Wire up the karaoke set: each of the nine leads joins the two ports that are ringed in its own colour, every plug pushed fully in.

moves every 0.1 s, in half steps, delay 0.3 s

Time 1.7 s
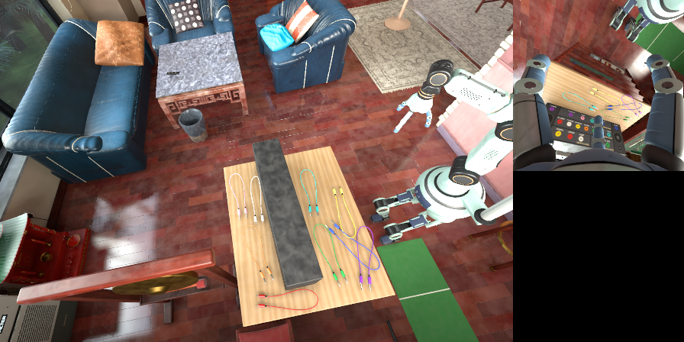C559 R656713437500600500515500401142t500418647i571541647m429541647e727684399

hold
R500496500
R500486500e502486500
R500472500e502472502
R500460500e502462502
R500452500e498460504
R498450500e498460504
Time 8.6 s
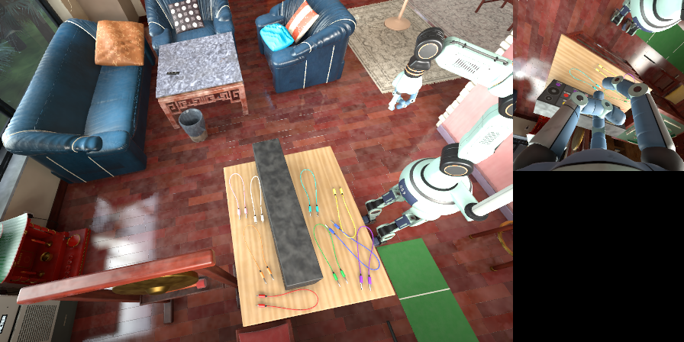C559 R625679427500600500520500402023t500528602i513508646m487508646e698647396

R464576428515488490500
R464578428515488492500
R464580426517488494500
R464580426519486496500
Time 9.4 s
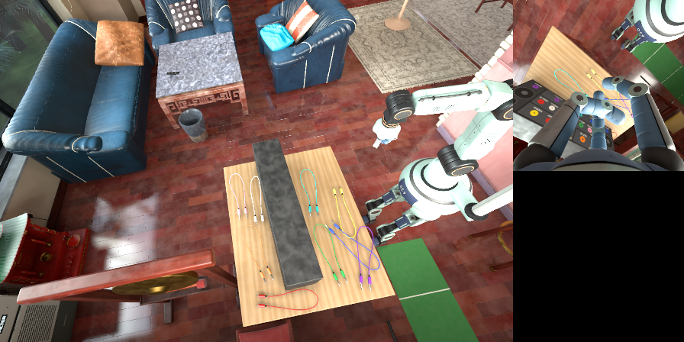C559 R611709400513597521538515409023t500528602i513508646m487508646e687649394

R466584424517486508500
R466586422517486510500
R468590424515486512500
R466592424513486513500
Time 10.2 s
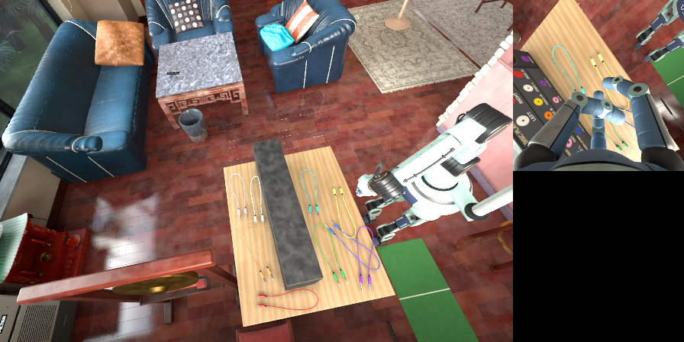C559 R595747367496587548552543426023t500528602i513508646m487508646e665660375

R466596428502486518500
R468598428500488518500
R467600430496488520500
R469598434494488517500
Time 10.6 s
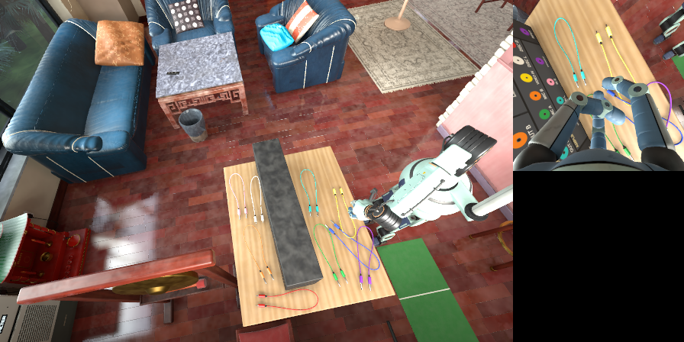C559 R587767351480583552553554435023t500528602i513508646m487508646e656671361

R475586449495492513500
R482570462495494511500
R486548478
R493532489498498502500
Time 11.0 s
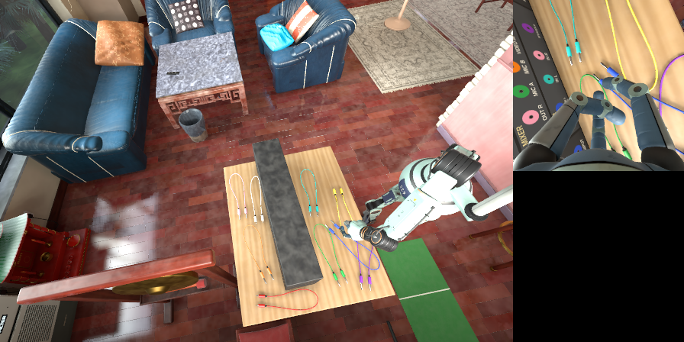C559 R580789335466580549552560438023t500528602i513508646m487508646e649685349

R496518496
R498510498
hold
hold
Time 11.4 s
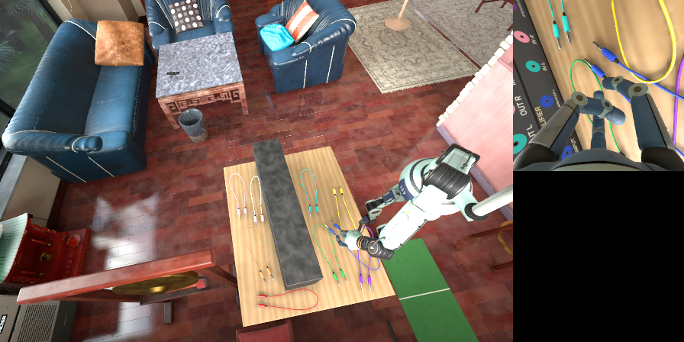C559 R578799331462580547551560438023t500528602i513508646m487508646e647691346

hold
hold
R492508515
R485516529500502498500
R485522525
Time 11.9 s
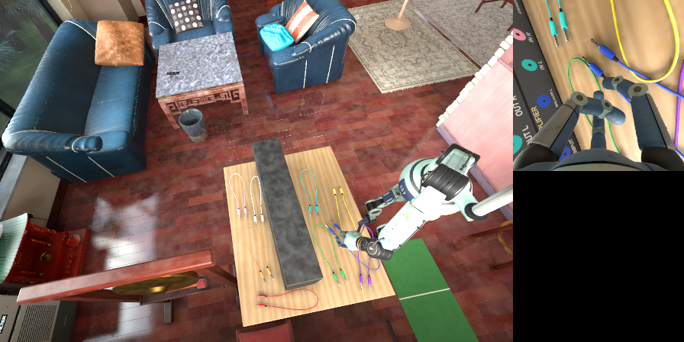C559 R577800330461580546551560438023t500528602i513508646m487508646e647691346

R491524511
R498522502
R500518500
R500512500
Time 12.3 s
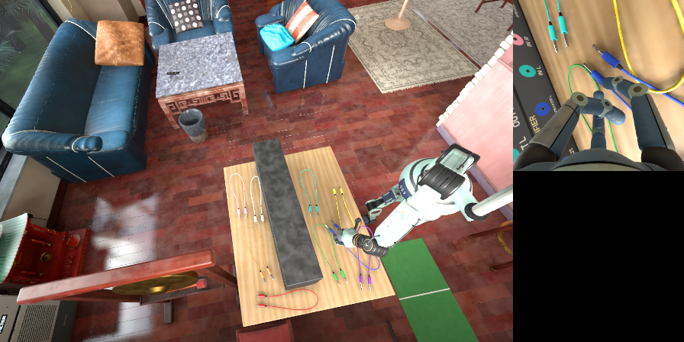C559 R575803335463580547551560438023t500528602i513508646m487508646e644694347

R500508500
hold
hold
hold
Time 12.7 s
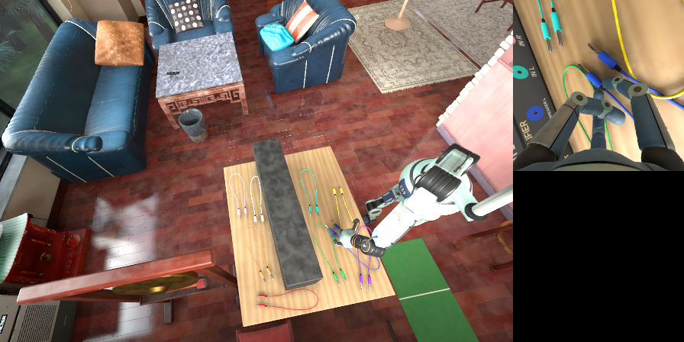C559 R575807335463580547551560438023t500528602i513508646m487508646e643696346

hold
Ri492495498m508495498
Ri491495497m509495497
Ri491494497m509494497
Ri493496497m507496497
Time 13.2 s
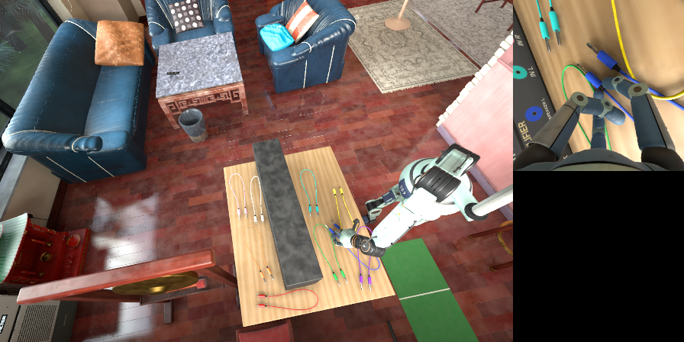C559 R575807335463580547551560438023t500528602i513508646m487508646e643696346

Ri489495495m511495495
Rt500500498i487496494m513496494
Rt500499497i485498492m515497492
Ri483499491m517499491
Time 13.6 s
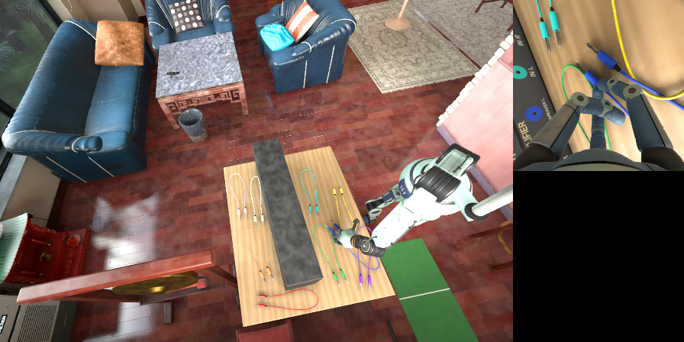C559 R575807335463580547551560438013t500528602i507502645m493502645e643696346

Ri482501491m518501491
Ri482502491m518502491
hold
hold
R500488500
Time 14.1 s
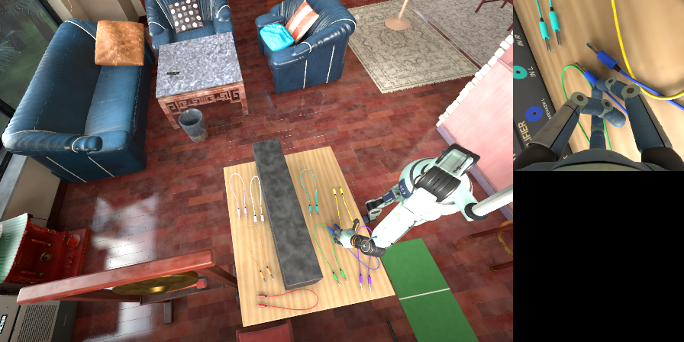C559 R575807335463580547551560438012t500527599i507502646m493502646e643696346

R500476500t500501503i488499494
R500468500t500501502
R500466500t500500499i487499493
R500472500
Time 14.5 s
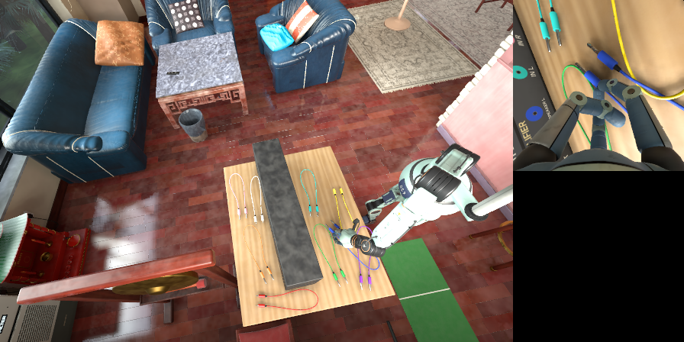C559 R575805335462580547550560438012t500527600i506504646m494504646e644694347

R500482500i486498493m516497491
R500492500
hold
hold
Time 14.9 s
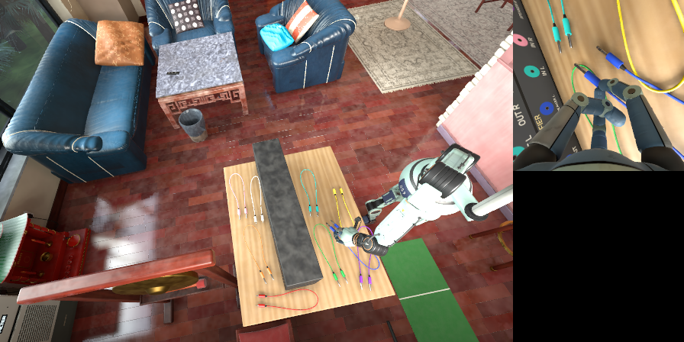C559 R575799335463580547551560438013t500528599i507505646m495506646e646691348

hold
hold
hold
hold
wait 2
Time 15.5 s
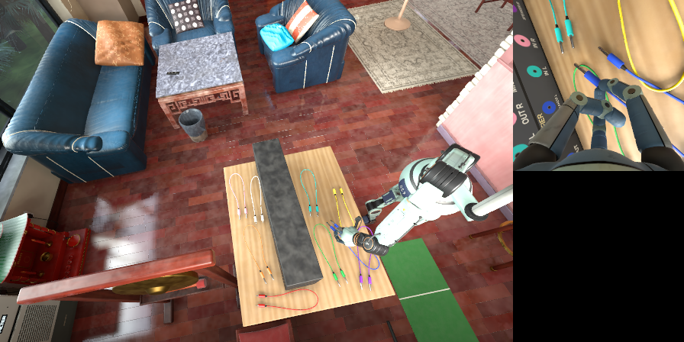C559 R575798335463580547551560438013t500527599i507505647m495506646e646690348

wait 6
R500482486498494500500
R497464470494482499500
R494464443491460493500
R490478423491440489500
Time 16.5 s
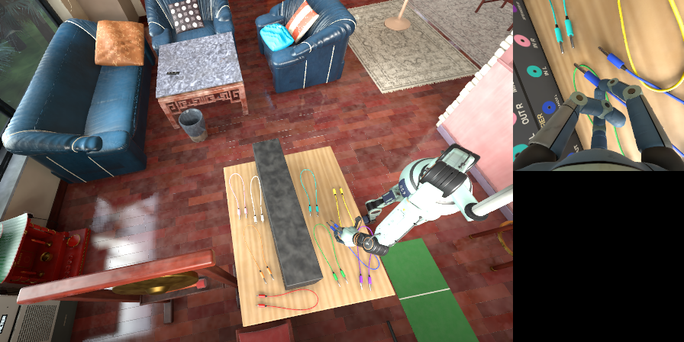C559 R575798335462580546551560438013t500527599i507505647m495506646e646690348

R487490412491430489500
R484498410493428491500
R476508409496428496500
R471516414496430500500
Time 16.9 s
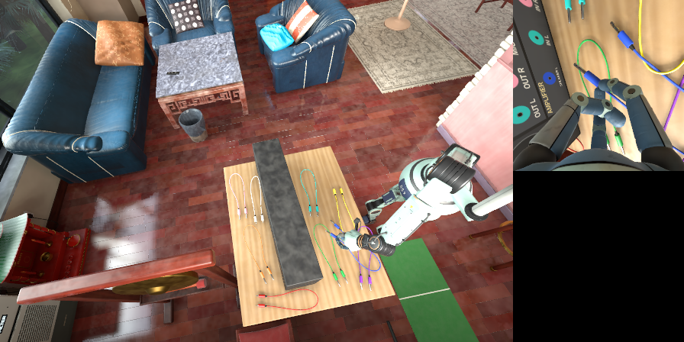C559 R573792320454585527573553456013t500527599i507505647m495506646e650684349

R468520428496440504500
R465520448497456506500
R469518467497476506500
R476516483498490504500
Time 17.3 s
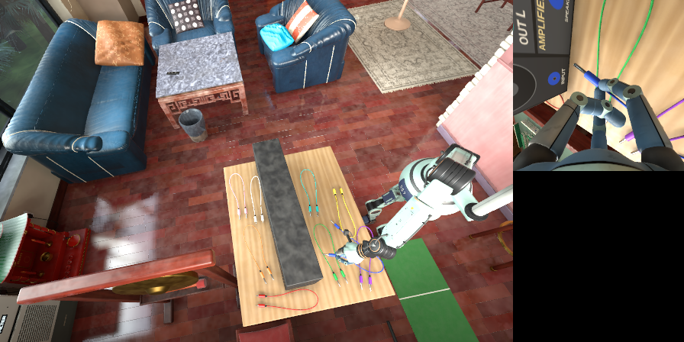C559 R567794300450586499586550498013t500527599i507505647m495506646e648688348

R485510492
R492504497
R498502500
hold
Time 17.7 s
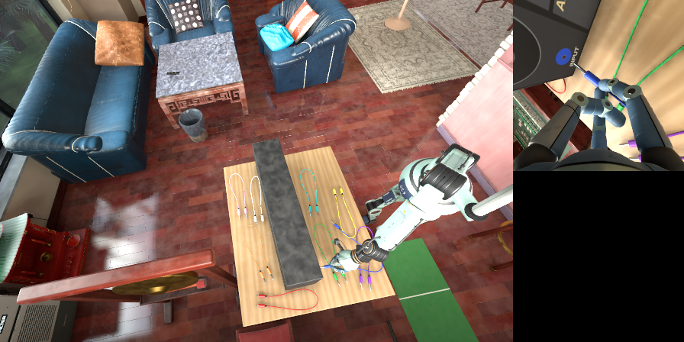C559 R561797294448585490584553511013t500527599i507505647m495506646e645693346

hold
hold
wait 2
R488496499500500498500
R478492496
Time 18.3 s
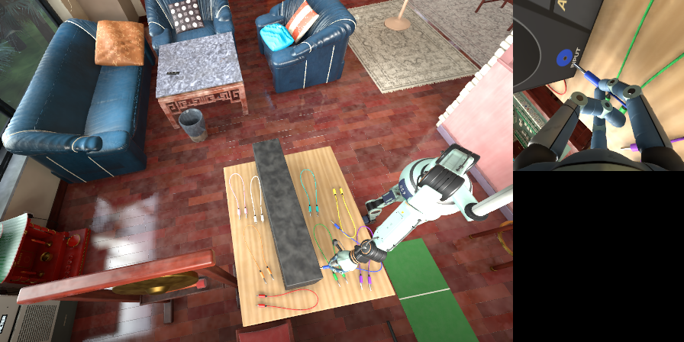C559 R561798293448585490584553511013t500527599i507505647m495506646e645694346

R480494496500500498500
R488496497500498498500
R490498497
R490500499
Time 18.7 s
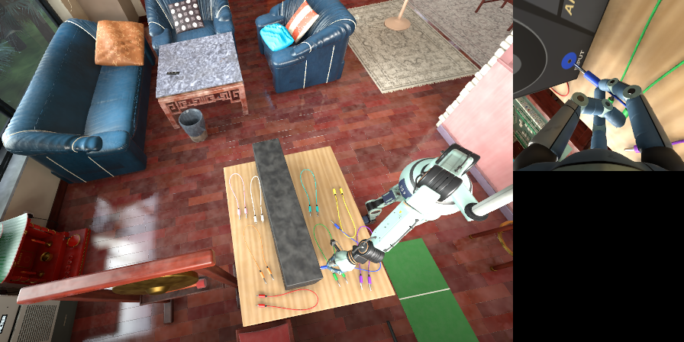C559 R557797293449585490585552511013t500527599i507505647m495506646e643695346

R486500498
R482500496
R488500497
R494500499
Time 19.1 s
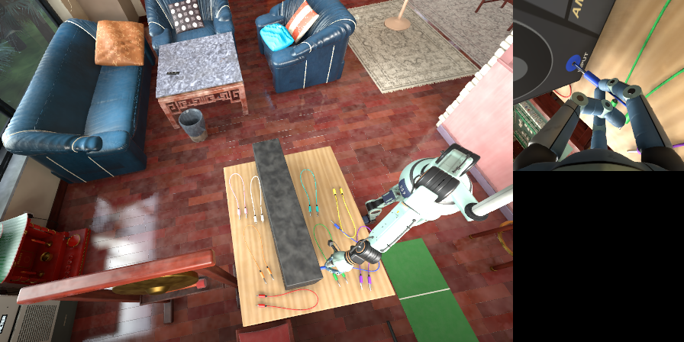C559 R555796292449586490585552512013t500527599i507505647m495506646e642697346

hold
R500500500
hold
hold
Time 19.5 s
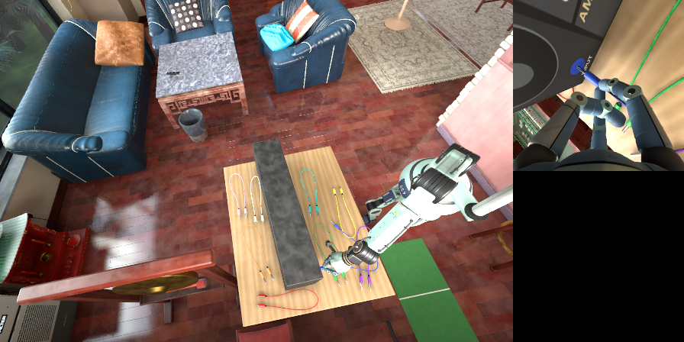C559 R553797292449586490585552512013t500527599i508505647m495506646e641699346

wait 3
R492500499499500506500t500501503
R486500498499498510500
R480498496497496512500
R473496493497496512500i485495492m515494490
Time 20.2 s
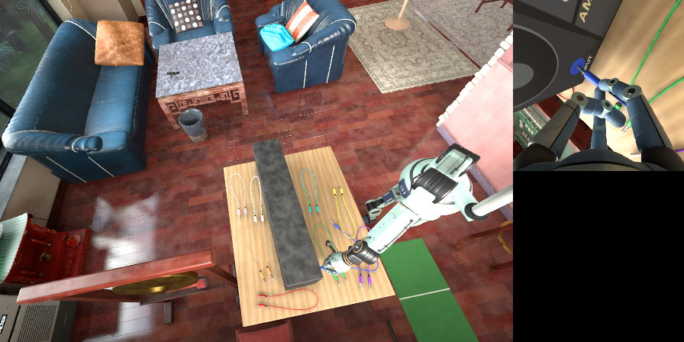C559 R553796292449585490585552512014t500528599i508505647m495506646e642699346

R469498493m515493490
R469496493i485493492m516493490
R469500493
R469502493
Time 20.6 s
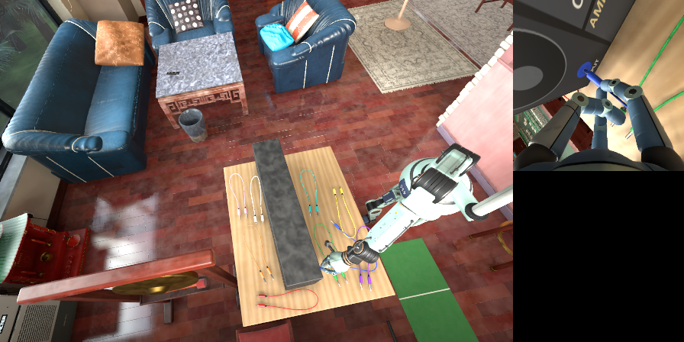C559 R550795291443581488580558513020t500528602i508510648m495511647e641699346

hold
hold
R486504498
hold
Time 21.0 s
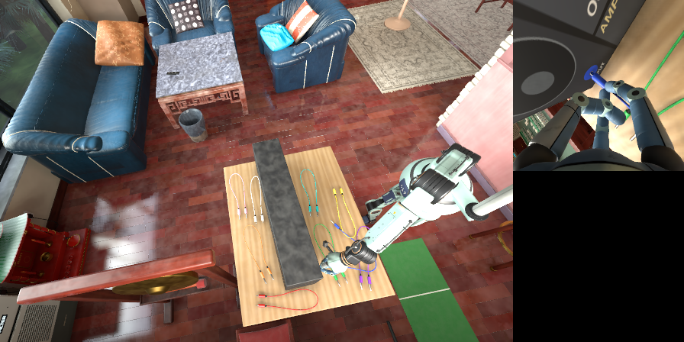C559 R547795291443582488581558513024t500529602i509514649m495513647e640701346

Ri502492496m498501499
Ri513489497m493504500
Ri518488498m490505500
Ri512490497m490504500
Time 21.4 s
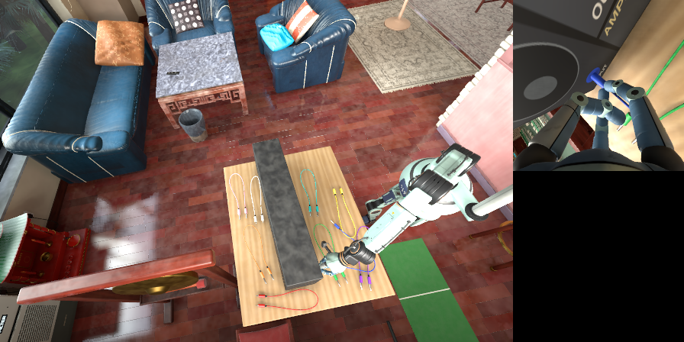C559 R547795291443581488580558513023t500529602i509514648m495513647e640702346

Ri498501500m494501501
Ri491506501m500497501
Ri491507502m503493501
Ri494504501m503492500
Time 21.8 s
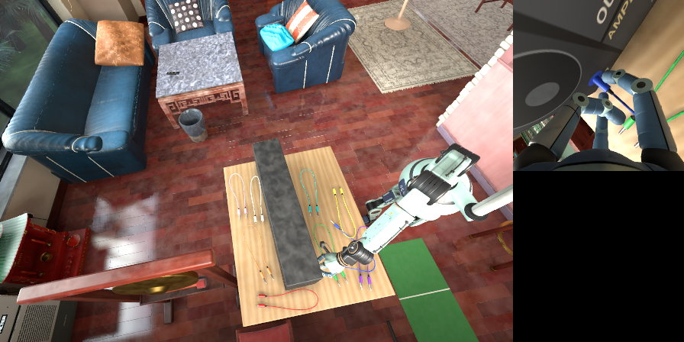C559 R545795291443581487580559513034t500528602i524500645m485518647e639702346

Rm502494499
Rm501496499
hold
hold
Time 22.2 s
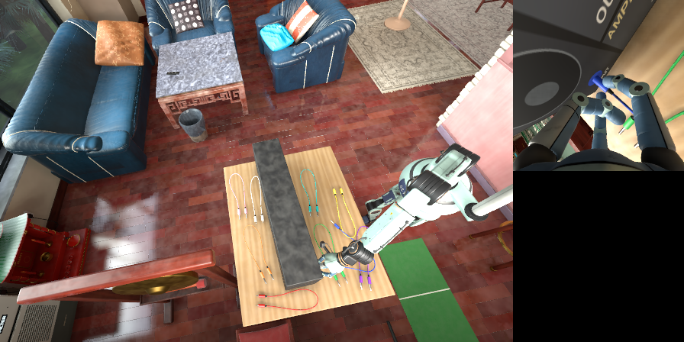C559 R545795290442581487580559513026t500529602i514508647m486511648e639702346

R521492506500504496500m500499500
R546482517501512492500
R571476536499530490500
R585476553497548488500
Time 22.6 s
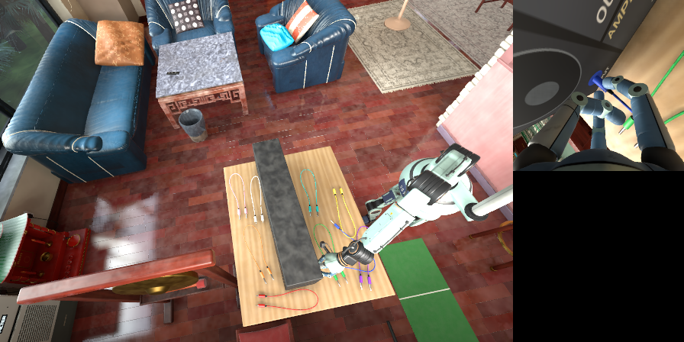C559 R547795291443581488581558512024t500529602i514508647m487508647e640701346

R583480569499556490500
R578488579501560492500
R571496586502562496500
R565504591506562501500
